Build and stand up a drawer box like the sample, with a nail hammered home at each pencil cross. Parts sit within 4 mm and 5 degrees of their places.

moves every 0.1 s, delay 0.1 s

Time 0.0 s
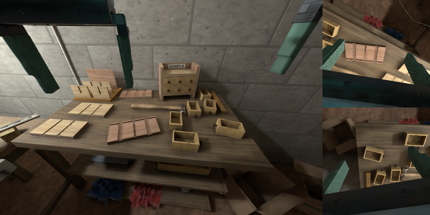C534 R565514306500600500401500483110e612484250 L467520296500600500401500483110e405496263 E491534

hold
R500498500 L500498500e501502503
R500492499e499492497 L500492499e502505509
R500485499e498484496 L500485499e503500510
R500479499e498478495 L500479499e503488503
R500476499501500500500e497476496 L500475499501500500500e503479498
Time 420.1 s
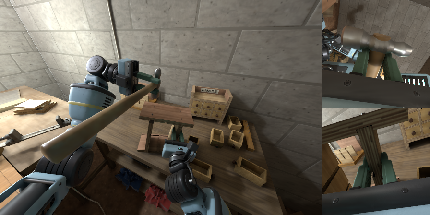C534 R514588340507501600598519493018e564628246 L495532332592517466518402499025e431575293 E496535

L483582503
L498502500
L508467499e501477511
L506472499
hold
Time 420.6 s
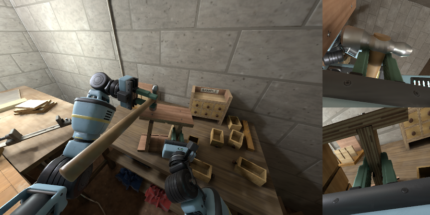C534 R514588340507501600598519493018e564628246 L492547332592517466518402500025e429582290 E496535

hold
hold
hold
hold
hold
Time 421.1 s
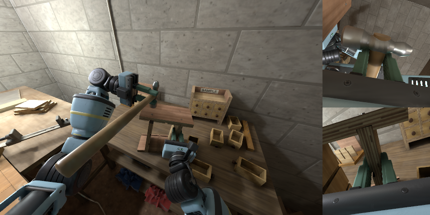C534 R514588340507501600598519493018e564628246 L492546332593516466517402500025e429582290 E496535

L506467499
L510448499
L500505499
L485588503
L484581503
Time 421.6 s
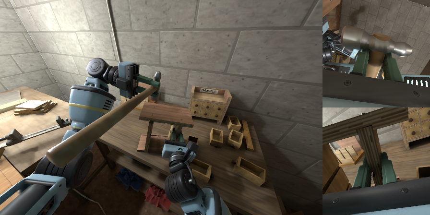C534 R514589340507501600598520493018e564628247 L492552333593517466518402500025e429585289 E496534

L499497499
L508467501
L506470500
L501491499
hold
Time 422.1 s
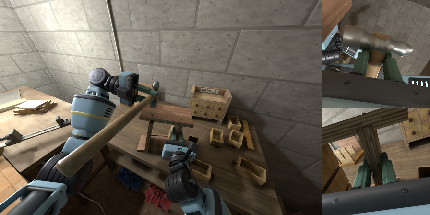C534 R514588340507501600598519493018e564628246 L493547332592517466518402500025e430582290 E496535

hold
hold
L511489500499500503500
L520477499499500505500
L520462498499501504500
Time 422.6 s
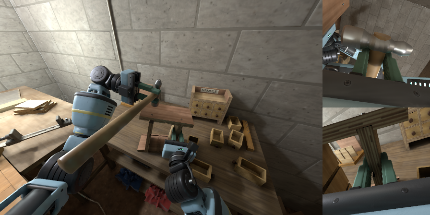C534 R514588340507501600598519493018e564628246 L497542332592520465521402501025e432577292 E496535

L511467499
L496524501e493516494
L483591503500499499500
L484578502
L502478499
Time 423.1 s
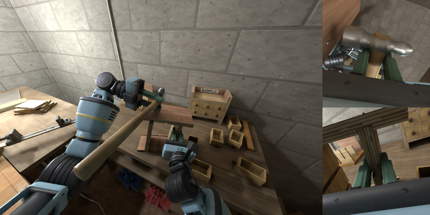C534 R515588340507501600598519493018e565628246 L495556332592517466519402500025e431587287 E496535

L517415499
L509457498
L490560500
L482590504
L495515501
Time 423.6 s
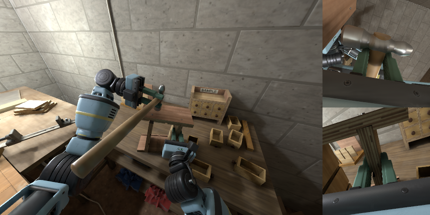C534 R515588340507501600598519493018e565628246 L495556332592517465518402501025e431587287 E496535

L508465499
L508466499
L502487500
hold
hold
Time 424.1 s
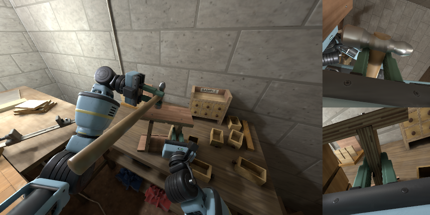C534 R514588340507501600598519493018e564628246 L497547332592520465522402501025e432580291 E496535

hold
L489502498500500499500
L480506498500500497500
L482512499
L492516500500500499500
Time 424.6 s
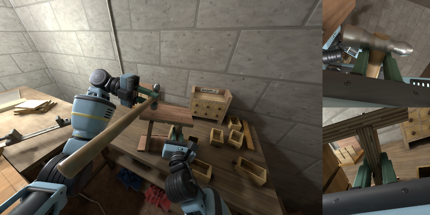C534 R514588340507501600598519493018e564628246 L492550332592518465519402501025e429584289 E496535

L498514500
L499509500e495504497
L499505500
L499504500
L499503500
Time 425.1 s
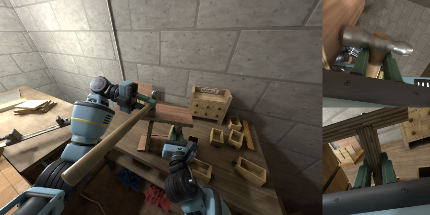C534 R514588340507501600598519493018e564628246 L491555332592518466519402500025e428587287 E496535

L499504500
L499506500
hold
L499506501
hold
hold
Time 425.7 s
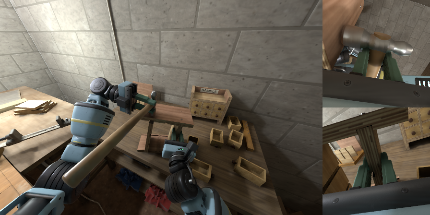C534 R514589340507501600598519493018e564628247 L490555332592517466518402499025e427587287 E496535

L500500501
L503495501
L511495500499500504500
L518497499500500505500
L513502500500500504500
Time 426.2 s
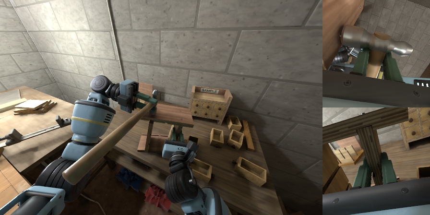C534 R514588340507501600598519493018e564628246 L494554332592520465522402500025e430585289 E496535

L504506500
L498506500
L498505500
L498504500
L499505501
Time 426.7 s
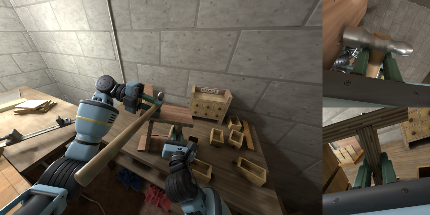C534 R514588340507501600598519493018e564628246 L496556332591522465524403500025e430586288 E496535

L499505501
hold
hold
L500498501
L501490501
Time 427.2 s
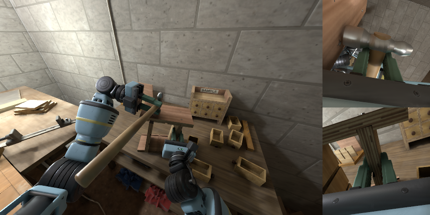C534 R514588340507501600598519493018e564628246 L496556332591522465523403500025e430586288 E496535

L500478501499500496500
L499471500500500491500
L499480499500500492500
hold
L500499500
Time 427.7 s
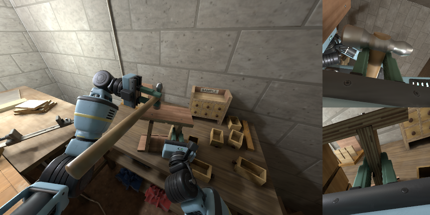C534 R514588340507501600598519493018e564628246 L495547332593514466515401500025e431584289 E496535

hold
L501494500
L504468500499500501500
L506454500
L499513500
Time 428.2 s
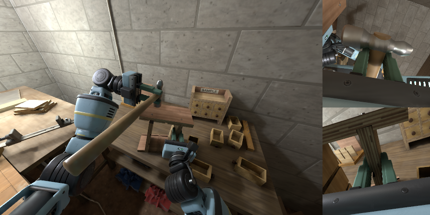C534 R514588340507501600598519493018e564628246 L497539332593514465515401501025e433576292 E496535

L488592502
L488573502
L503467499
L513421501
L504476499e499485507
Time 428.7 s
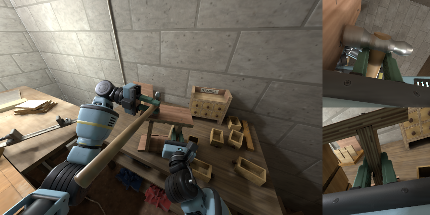C534 R514588340507501600598518493018e564628246 L496545332593514465515401501025e433578291 E496535

L489577500e487546477
L488571502
L503468500
L514421501
L505474498
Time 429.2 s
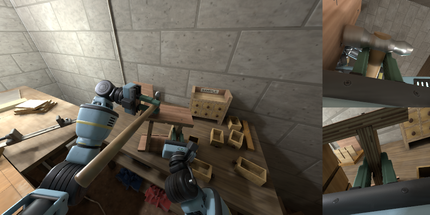C534 R514588340507501600598518493018e564628246 L496545332593514465515401501025e433578292 E496535

L489575500
L486578502
L499493500
L508464501
L506468500
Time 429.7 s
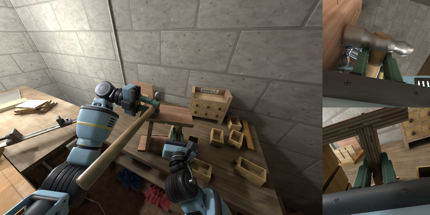C534 R514588340507501600598519493018e564628247 L495552332593514465515401501025e432584289 E496535

hold
hold
hold
L500498500
L500495501
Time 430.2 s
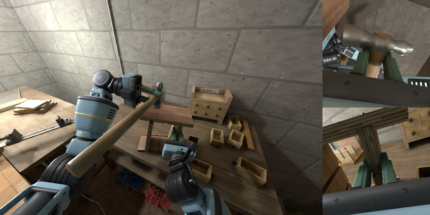C534 R514588340507501600598519493018e564628246 L496547332593514465516401501025e432583289 E496535

L502484504500500498500
L504473506499500497500
L506465504
L503483501
L493547501500499500500e491529488
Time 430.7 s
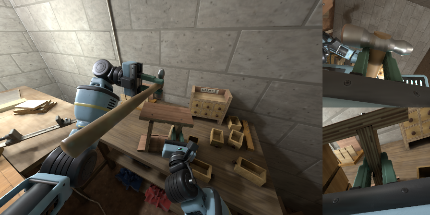C534 R514588340507501600598519493018e564628246 L497536334593512465513401501025e434575293 E496535

L485605503e484560472
L491552501
L507447499
L511432502
L500505499
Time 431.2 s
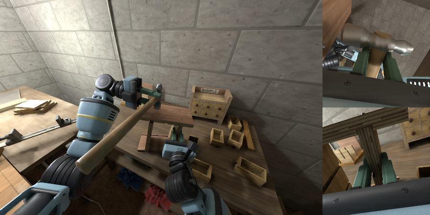C534 R514588340507501600598519493018e564628246 L497540334593512466514401501025e433578291 E496535

L488589501
L493534501
L509435500
L510441502
L497530499e493516491
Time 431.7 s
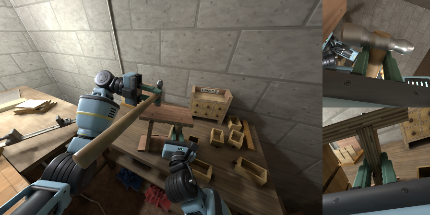C534 R514588340507501600598520493018e563628247 L496543335593513466514401501025e433578292 E496535

L487588501
L495512500
L511427500
L508453501
L494552499
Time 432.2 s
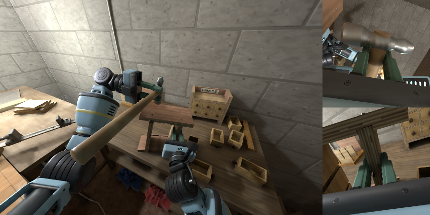C534 R514589340507501600598519493018e564628246 L496541334593513466514401501025e432578292 E496535

L488582501
L499488500
L513424501
L506468501e500479510
L491572500501500500500e488539480
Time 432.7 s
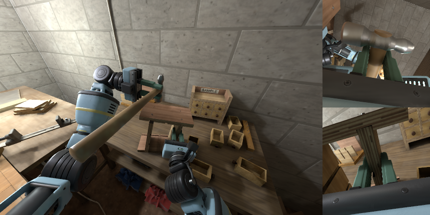C534 R514589340507501600598519493018e563628247 L497542334593514466515401501025e432578292 E496535

L488571501
L502465499
L513426501
L503487499
L488585501
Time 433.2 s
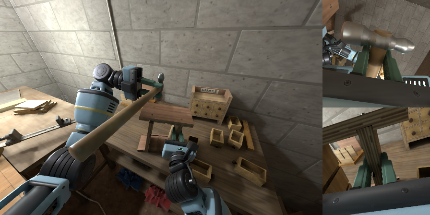C534 R514589340507501600598520493018e563628247 L496544334593514466515401500025e432580291 E496535

L490555502
L506447500
L512432501
L500507499
L488590501e488550475
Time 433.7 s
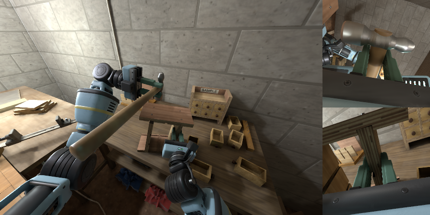C534 R514589340507501600598520493018e563628247 L496546335593513466514401500025e432581291 E496535

L493535501
L509434500
L510440501
L497528499
L487590501
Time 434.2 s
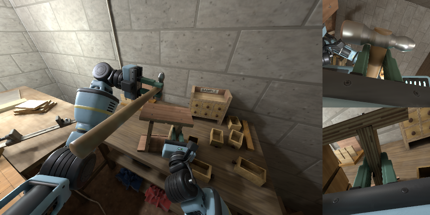C534 R514589340507501600598519493018e564628247 L495556335593512466514401501025e432583290 E496534

L494529500
L506466501
L507462503
L502479499
hold
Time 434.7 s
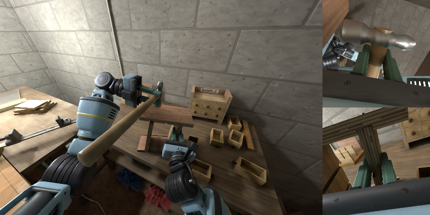C534 R514588340507501600598519493018e564628246 L496548334593512466513401501024e433583290 E496535

hold
hold
L494500497500500499500
L486501494500500498500
L478502493500501497500
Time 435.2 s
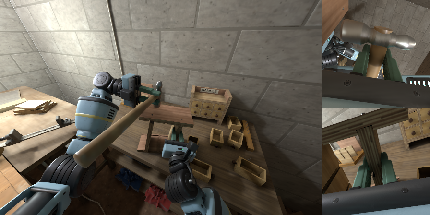C534 R514588340507501600598519493018e564628246 L493548333593511466512401501024e431584289 E496535

L476502492500501496500
L481507493500500497500
L489511495500500498500e490511493
L495512498
L497510500
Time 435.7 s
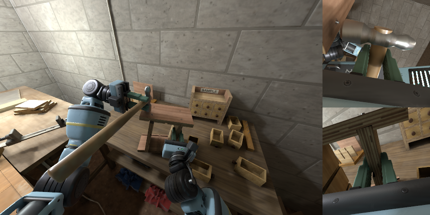C534 R514588340507501600598519493018e564628246 L485552330594507466508400501024e426590285 E496535

L499507500
L500504500
L500503500
L499502500
hold
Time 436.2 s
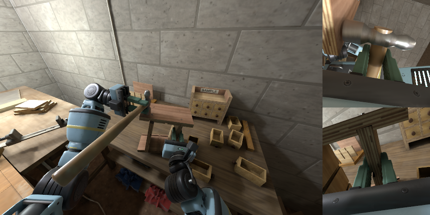C534 R514588340507501600598519493018e564628246 L484555330594507465507400501024e426591285 E496535

L500501500
hold
L500501500
hold
R499500500 L498501500
R498500500500500499500
R498500500500500498500 L497500501
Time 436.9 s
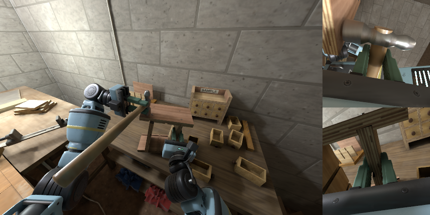C534 R514588340507501600598518493018e564628247 L484555330594507465507400500024e426592284 E496535

R497500500 L496500501
R497500500500500498500
L497500501
R498500500500500499500 L497500501
R498500500500500498500 L497500501
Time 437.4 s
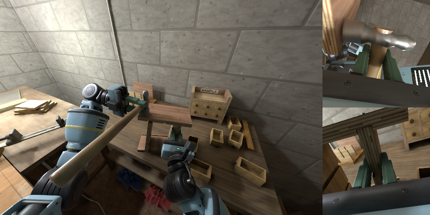C534 R513588340507501600599515493018e563628247 L483555330594507465507400501024e425591285 E496535

R498500500 L497500500
R498501500500500499500 L497500500e493500499
R498501501500500499500 L497500501e490499499
R498501501500500498500 L497500501e491498500
Le495499499
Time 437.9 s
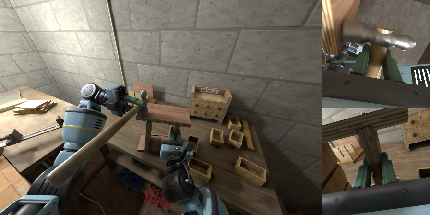C534 R512588340507501600599513493018e563628248 L481555331594507465507400501024e422591285 E496535

hold
R500501500
hold
L500497500
L501476500
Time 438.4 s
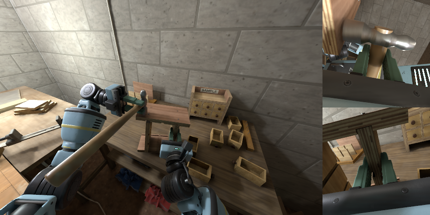C534 R512588340507501600599512493018e563628248 L481554331594507465508400501024e421590284 E496535

L503453500499500500500
L503441500497500500500
L500454502494500499500
L494523502495499499500
L489598502e490556469
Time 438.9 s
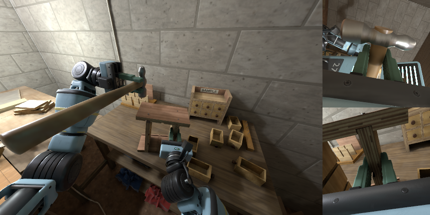C534 R512588340507500600599512493018e562628248 L481540331594505466508401506024e422582289 E496535

L492565501
L503454500
L510418500
L502497498
L491589500
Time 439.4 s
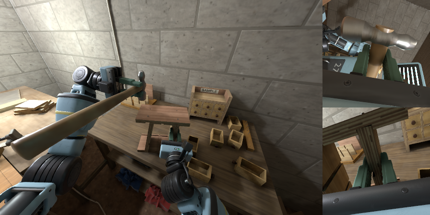C534 R511588340507500600599513493018e562628248 L480542331594506466509401506024e421584288 E496535

R498501501499500499500 L493545501e495526485
L505435500e502464520
R502501500 L510421498e504455525
L501521499e498512493
L490592502e494550472
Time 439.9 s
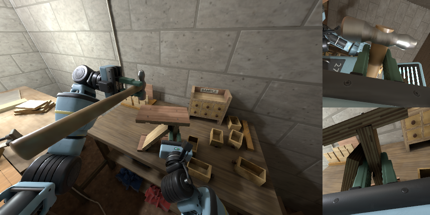C534 R511588341507500600599513493018e562628248 L480545331594506466508401506024e420585288 E496534

L494526501e499515492
L507418499e506455525
L510436498e504464520
L498544499e496524486
L489589502
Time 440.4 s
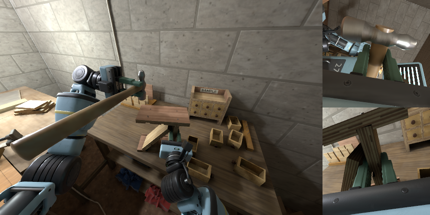C534 R511589341507501600599513493018e562628248 L480549331594506466508401507024e420587286 E496534

L497500501
L509409499
L508454498
L495566500e494535479
L490580503e493544475
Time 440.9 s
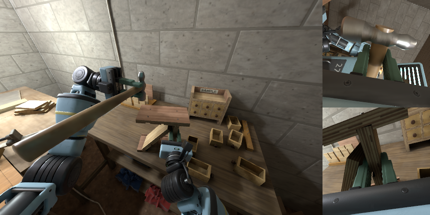C534 R512589341507501600599513493018e562628248 L479551331594505466508401507024e421589286 E496534

L499479501e500489506
L510408498e506449529
L506475498e501486508
L493583501e494544475
L491566503
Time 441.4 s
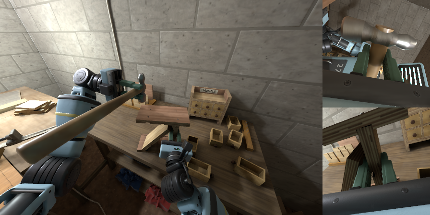C534 R512588341507501600599513493018e562628248 L479554331594505466508401507024e420590285 E496534

L502456500
L511411498
L503496498
L491590502
L491561502
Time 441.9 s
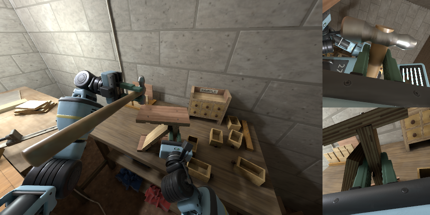C534 R512589340507501600599512493018e563628248 L479556331594505466507401507024e421591284 E496534

L501473499e498487508
L508447498
L504476499
L499497501
hold
